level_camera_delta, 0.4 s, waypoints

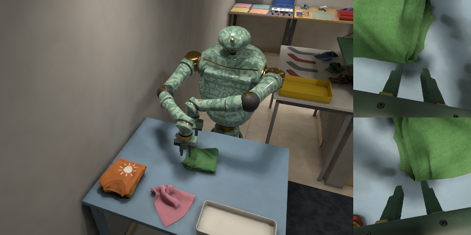R 33 971 975, 1 100 3, 96 0 -27, 32. L 71 970 1100, -2 100 -8, -97 0 25, 33. Base. Camera 1072, -1 60 80, 100 2 0

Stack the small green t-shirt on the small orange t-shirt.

R554504496502497504503 L548504486503498503503 B500500500
